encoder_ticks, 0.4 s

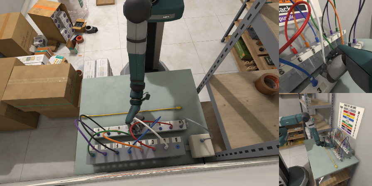R joints 6 73 95 -54 70, 721 -30 46, 70 50 -51, 58 -81 1, 0, tips 19 36 105, 20 53 107, 6 45 63. Torso joints 708. Base. Camera 884 -11 827, -44 -3 -90, -1 100 -3
2115,2873,3131,1435,2841,0,19,36,105,20,53,107,6,45,63,708,0,0,2048

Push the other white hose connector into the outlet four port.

2114,2892,3116,1442,2843,0,19,48,99,21,41,100,6,45,63,707,0,0,2048
